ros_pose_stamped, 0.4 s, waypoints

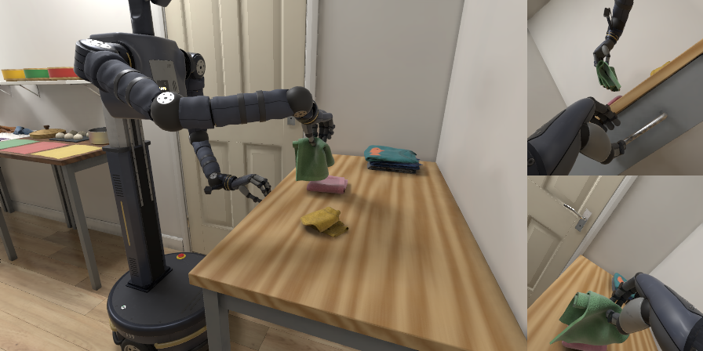R 659 12 978, 5 42 -91, 12 90 42, 9, tips 16 36 123, 21 60 125, 4 61 125, -13 55 122, -28 57 109. L 460 54 741, 82 -8 -57, -57 5 -82, 26, tips 15 -26 124, 21 -67 125, 4 -68 125, -12 -68 121, -27 -70 109. Base. Camera 849 -879 1172, -36 88 -32, 93 37 -2
right_pose: {position: {x: 0.6591, y: 0.0120, z: 0.9777}, orientation: {x: 0.065, y: 0.974, z: 0.215, w: 0.013}}
right_gripper: {position: 0.0091}
right_thumb: {thumb_x: 0.0159, thumb_y: 0.0364, thumb_z: 0.1233}
right_index: {index_x: 0.0210, index_y: 0.0604, index_z: 0.1252}
right_middle: {middle_x: 0.0039, middle_y: 0.0607, middle_z: 0.1252}
right_ring: {ring_x: -0.0126, ring_y: 0.0553, ring_z: 0.1216}
right_little: {little_x: -0.0278, little_y: 0.0567, little_z: 0.1089}
left_pose: {position: {x: 0.4597, y: 0.0542, z: 0.7415}, orientation: {x: -0.596, y: 0.657, z: -0.344, w: 0.308}}
left_gripper: {position: 0.0265}
left_thumb: {thumb_x: 0.0145, thumb_y: -0.0263, thumb_z: 0.1242}
left_index: {index_x: 0.0210, index_y: -0.0675, index_z: 0.1252}
left_middle: {middle_x: 0.0040, middle_y: -0.0681, middle_z: 0.1253}
left_ring: {ring_x: -0.0125, ring_y: -0.0685, ring_z: 0.1214}
left_little: {little_x: -0.0274, little_y: -0.0704, little_z: 0.1093}
base: {forward: 0.0000, left: 0.0000, turn_left: 0.000}

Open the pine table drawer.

right_pose: {position: {x: 0.6592, y: 0.0122, z: 0.9776}, orientation: {x: 0.065, y: 0.974, z: 0.216, w: 0.013}}
right_gripper: {position: 0.0000}
right_thumb: {thumb_x: 0.0160, thumb_y: 0.0417, thumb_z: 0.1217}
right_index: {index_x: 0.0203, index_y: 0.0558, index_z: 0.1233}
right_middle: {middle_x: 0.0042, middle_y: 0.0580, middle_z: 0.1239}
right_ring: {ring_x: -0.0126, ring_y: 0.0558, ring_z: 0.1213}
right_little: {little_x: -0.0279, little_y: 0.0566, little_z: 0.1089}
left_pose: {position: {x: 0.4592, y: 0.0543, z: 0.7412}, orientation: {x: -0.596, y: 0.657, z: -0.344, w: 0.308}}
left_gripper: {position: 0.0268}
left_thumb: {thumb_x: 0.0148, thumb_y: -0.0268, thumb_z: 0.1243}
left_middle: {middle_x: 0.0041, middle_y: -0.0672, middle_z: 0.1252}
left_ring: {ring_x: -0.0124, ring_y: -0.0676, ring_z: 0.1213}
left_little: {little_x: -0.0273, little_y: -0.0700, little_z: 0.1093}
base: {forward: 0.0002, left: 0.0000, turn_left: 0.000}
